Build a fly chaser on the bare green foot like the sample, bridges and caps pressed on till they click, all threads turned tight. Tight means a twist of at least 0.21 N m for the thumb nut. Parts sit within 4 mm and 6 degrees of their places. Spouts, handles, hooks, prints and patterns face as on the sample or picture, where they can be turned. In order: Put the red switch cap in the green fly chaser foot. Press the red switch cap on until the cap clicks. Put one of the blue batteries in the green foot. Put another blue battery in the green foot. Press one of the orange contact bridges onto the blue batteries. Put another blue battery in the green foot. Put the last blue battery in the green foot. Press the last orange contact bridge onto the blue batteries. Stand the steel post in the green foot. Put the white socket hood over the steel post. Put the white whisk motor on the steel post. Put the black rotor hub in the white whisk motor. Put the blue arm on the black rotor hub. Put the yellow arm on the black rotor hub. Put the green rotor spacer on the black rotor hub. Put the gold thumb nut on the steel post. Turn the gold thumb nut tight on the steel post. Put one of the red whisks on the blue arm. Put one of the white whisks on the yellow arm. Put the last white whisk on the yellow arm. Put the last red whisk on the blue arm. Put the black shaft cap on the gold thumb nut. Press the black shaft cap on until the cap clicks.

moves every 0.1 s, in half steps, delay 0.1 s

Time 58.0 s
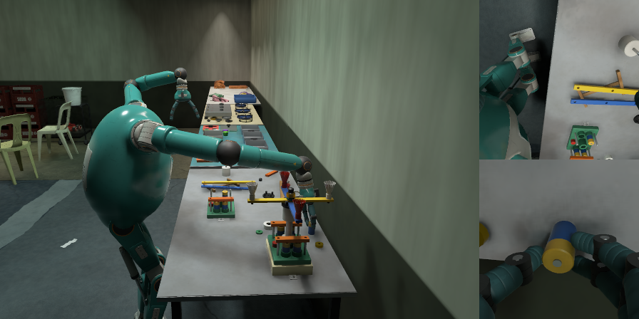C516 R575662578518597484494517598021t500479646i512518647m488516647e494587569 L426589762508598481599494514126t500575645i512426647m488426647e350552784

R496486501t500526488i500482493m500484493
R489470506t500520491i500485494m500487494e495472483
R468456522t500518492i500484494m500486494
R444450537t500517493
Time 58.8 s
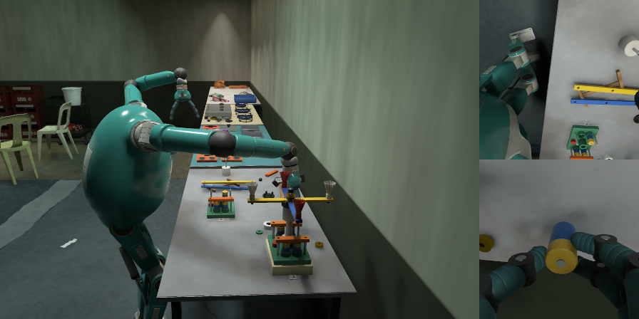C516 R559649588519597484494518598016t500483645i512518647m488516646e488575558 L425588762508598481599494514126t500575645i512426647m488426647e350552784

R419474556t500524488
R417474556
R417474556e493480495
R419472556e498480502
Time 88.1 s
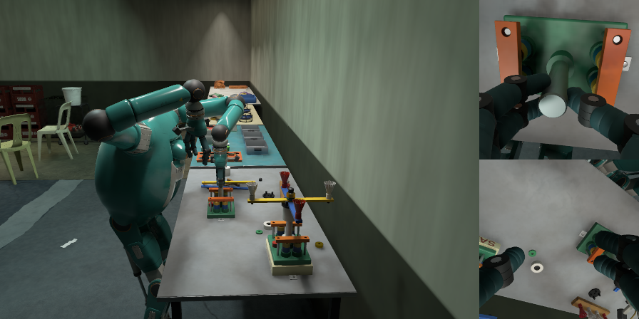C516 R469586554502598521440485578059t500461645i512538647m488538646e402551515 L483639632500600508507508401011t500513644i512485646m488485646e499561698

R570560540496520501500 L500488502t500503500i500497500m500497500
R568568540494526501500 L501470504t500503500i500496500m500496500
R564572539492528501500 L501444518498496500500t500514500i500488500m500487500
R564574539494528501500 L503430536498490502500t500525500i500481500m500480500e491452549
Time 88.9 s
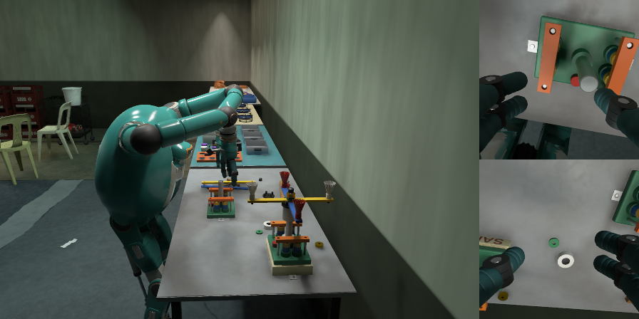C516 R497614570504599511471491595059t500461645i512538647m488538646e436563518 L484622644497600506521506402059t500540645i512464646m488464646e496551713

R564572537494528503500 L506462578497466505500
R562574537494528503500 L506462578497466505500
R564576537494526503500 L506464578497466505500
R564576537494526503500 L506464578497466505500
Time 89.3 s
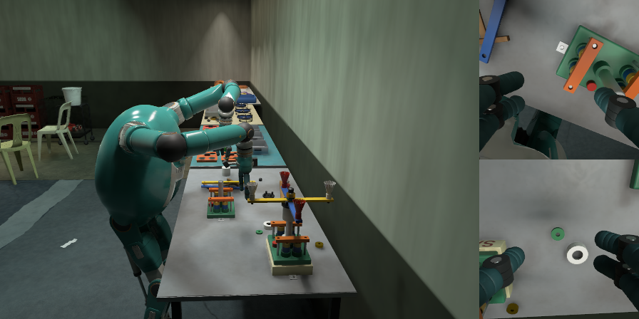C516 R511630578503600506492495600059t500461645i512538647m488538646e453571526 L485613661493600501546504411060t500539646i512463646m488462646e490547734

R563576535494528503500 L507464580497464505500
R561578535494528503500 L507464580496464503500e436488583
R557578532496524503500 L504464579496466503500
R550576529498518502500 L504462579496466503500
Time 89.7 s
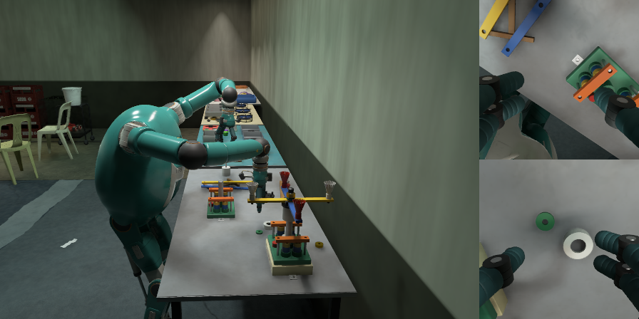C516 R525647585500600501513499599059t500461645i512538647m488538646e467581539 L486605678491599496568503427059t500539646i512463646m488462646e478545754

R536560520498510500500e526528544 L505464580494466503500
R518540511 L507464580494466501500
R507518503 L505464580496464501500
R500508500500500500500 L504464579496464501500
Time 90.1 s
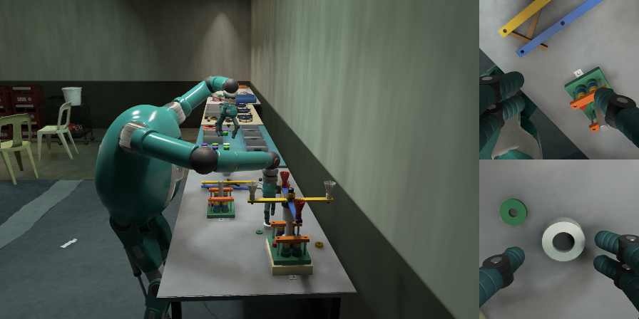C516 R533660590499600499522501598059t500461645i512538647m488538646e473588548 L487596696491599488585501447059t500539646i512463646m488462646e461546770

L506464578496466501500
R500500500 L505468580496466501500
L505472584496470499500
L505476584498476498500
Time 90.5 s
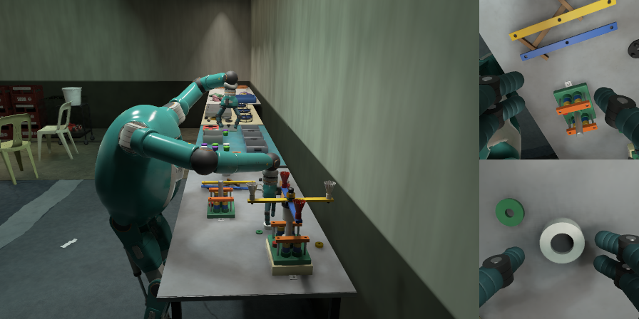C516 R533661590499600499522501598059t500461645i512538647m488538646e474588549 L488589713495598483596500471059t500539646i512463646m488462646e445549779

L504490564500484500500
L503506538
L503508516
L501504504500500500500
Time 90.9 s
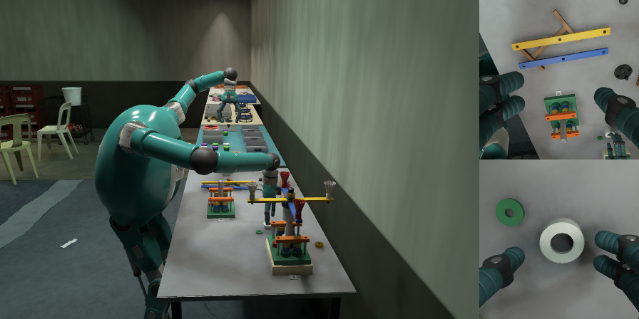C516 R533661590499600499522501598059t500461645i512538647m488538646e473588549 L489586727498598480599499483059t500539646i512463646m488462646e435552783

L500500500
hold
R500502500t500504500i500496500m500496500
R502516502t500505500i500495500m500495500
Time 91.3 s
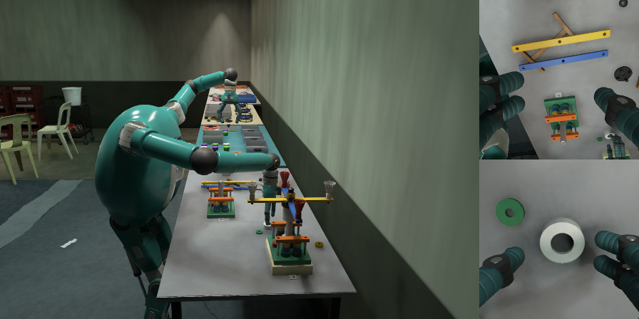C516 R533661590499600499522501598059t500462645i512538647m488538646e473588549 L489587728498598480599499483059t500539646i512463646m488462646e435552783

R503532504t500505500i500495500
R502534502t500505500i500495500m500495500
R502526500t500505500i500495500m500495500
R500516500t500505500i500495500m500495500
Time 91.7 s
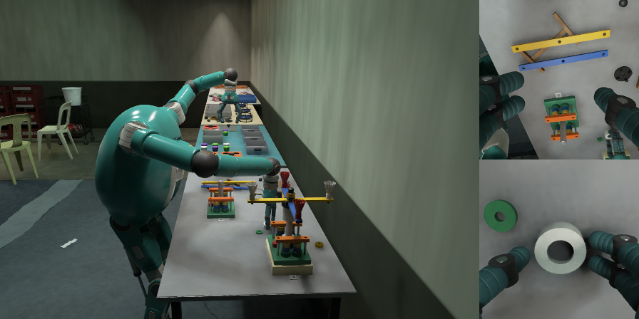C516 R534667590499600499522501598048t500467645i512533647m488532646e474591550 L490587727498598480599499483059t500539646i512463646m488462646e435552783

Rt500505500i500494500m500495500
Rt500505500i500494500m500495500
Rt500501500i500494500m500495500
Rt500503499i500497499m500498500
Rt500509498i500494498m500495499
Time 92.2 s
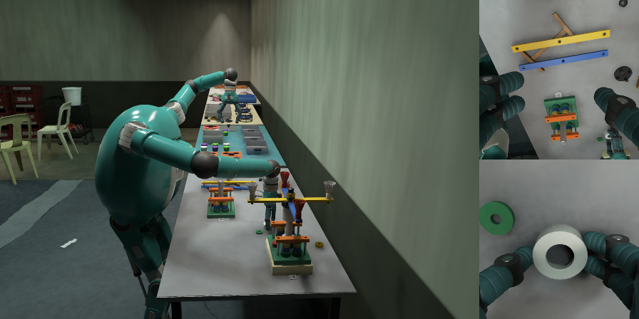C516 R534669590499600499522501598040t500470646i512527647m488527647e474592550 L490587727498598480599499483059t500539646i512463646m488462646e435552783

R500498500t500515496i500492497m500493498
R498484502502502500500i500491498m500492498
R493468507t500514496i500489497m500490497
R475448519500510500500i500488497
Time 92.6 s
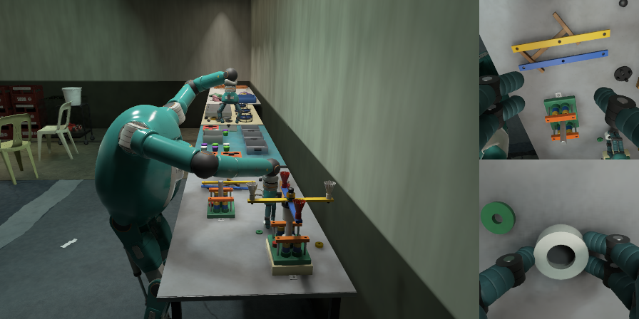C516 R533666591499600500522500597037t500473645i512527647m488527647e474592550 L490587727498598480599499483059t500539646i512463646m488462646e435552783

R457434532498520500500
R445430543498526500500e493458483
R438436548500530500500e496460489
R434438551500530502500
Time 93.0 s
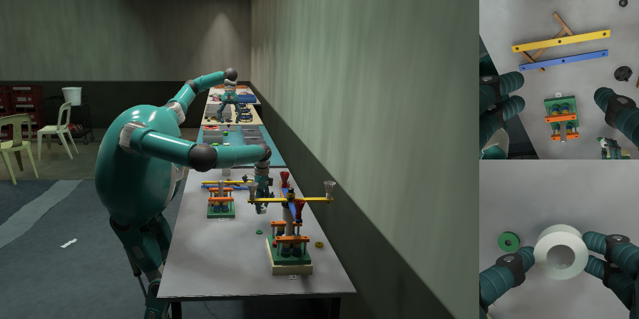C516 R524652598500600499537501593037t500473645i512527647m488527646e472585546 L489587727498598480599499483059t500539646i512463646m488462646e435552783

R433442553500530502500
R433444553500532500500
R433444553500532500500
R433444553500532502500
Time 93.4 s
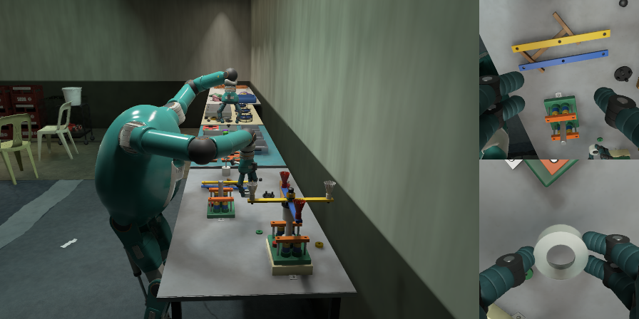C516 R509639610500600500558500582037t500473645i512527647m488527646e472578546 L490587727498598480599499483059t500539646i512463646m488462646e435552783

R433444555500532502500
R431448556500532502500
R429456556500532502500e516466534
R429474558498528500500
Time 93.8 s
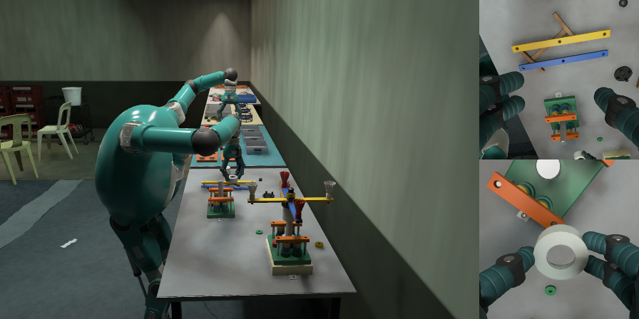C516 R494627623499600500575500566037t500473645i512527647m488527646e475572550 L490587727498598480599499483059t500539646i512463646m488462646e435552783

R433496553498524500500
R456516535500516502500
R483528515
R496520503
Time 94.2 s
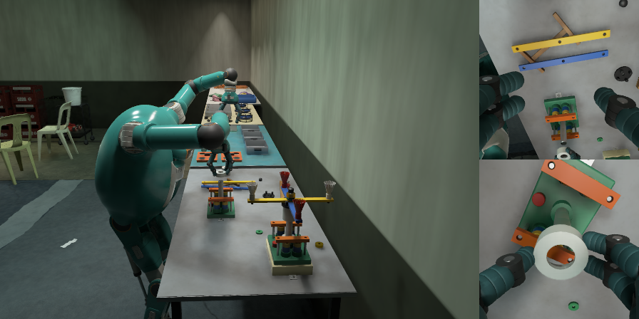C516 R482628632499600499584501554037t500473645i512527647m488527646e479569558 L489587728498598480599499483059t500539646i512463646m488462646e435552783

hold
hold
hold
R502508502502500500500
R505516503502500498500
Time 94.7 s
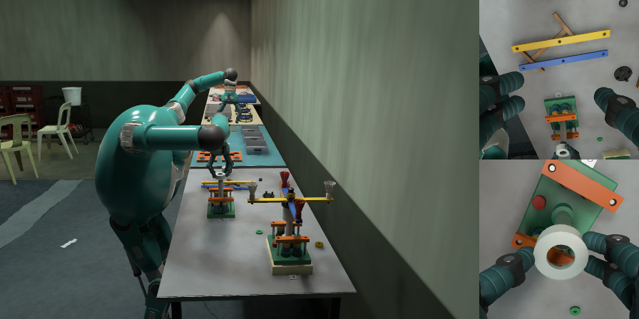C516 R482629632499600499584502554037t500473645i512527647m488527646e479571558 L489587727498598480599499483059t500539646i512463646m488462646e435552783

R504520501
R500520502
R500512500
R500504500
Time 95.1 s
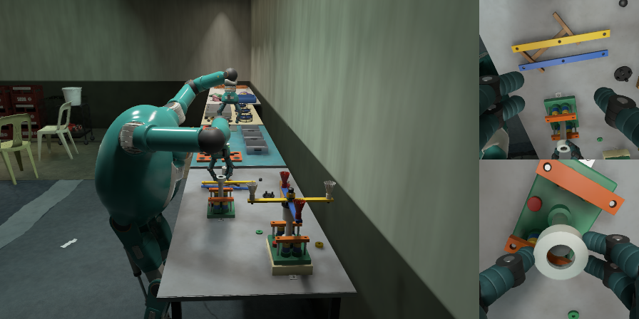C516 R483633633500600500584500554037t500473645i512527647m488527646e479573558 L490587727498598480599499483059t500539646i512463646m488462646e435552783

hold
hold
R500524500
R500546500
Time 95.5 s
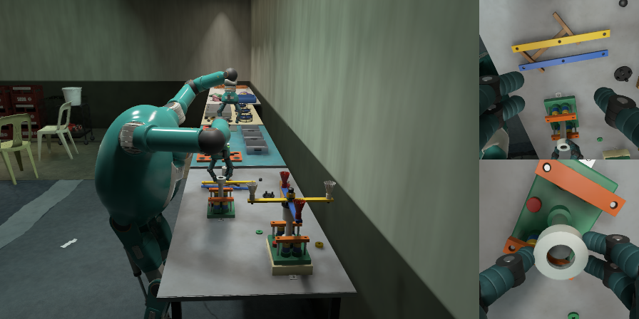C516 R483634633500600500584500554037t500473645i512527647m488527646e479573558 L490587727498598480599499483059t500539646i512463646m488462646e435552783

R500554500
R502552500
R502554500
R500554500
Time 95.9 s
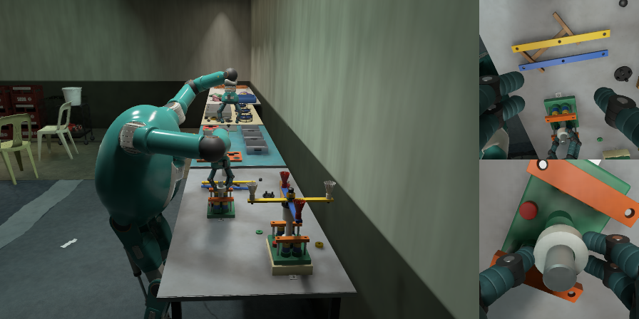C516 R483646633500600500584501554037t500473645i512527647m488527646e479580559 L490587727498598480599499483059t500539646i512463646m488462646e435552783

R500552500
R500550500
R500536500
R500520500
